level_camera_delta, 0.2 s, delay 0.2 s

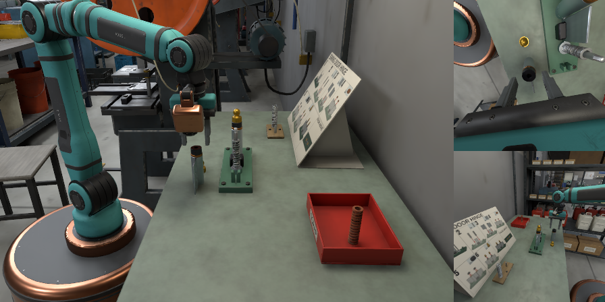R -91 370 870, 0 100 0, 100 0 -5, 50. Camera 498, -1 42 91, 100 2 0

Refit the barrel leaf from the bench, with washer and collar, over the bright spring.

R499556501500501500500
